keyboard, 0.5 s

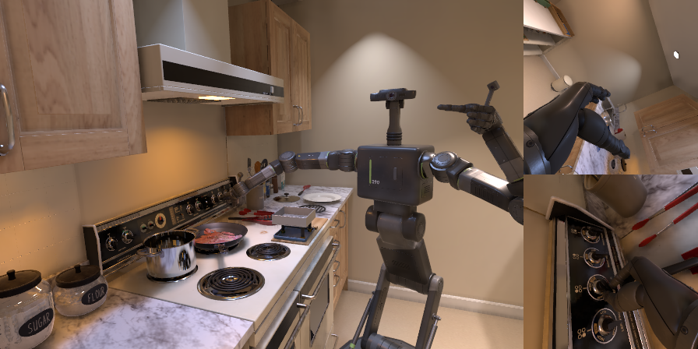R -252 436 1851, -90 19 40, 44 56 70, 0, tips 17 42 123, 16 56 127, 6 45 63, -10 43 56, -22 42 51. L 530 -12 896, -97 -17 -16, -14 -11 98, 96, tips 15 12 123, 21 -106 124, 4 -106 125, -13 -107 122, -28 -104 102. Base. Camera 567, -1 16 99, 100 4 0

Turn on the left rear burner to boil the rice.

R> d2 f2 w3 e1 thumb -2 -1 1 index 1 -1 -1 L> s1 B 0 0 0.1
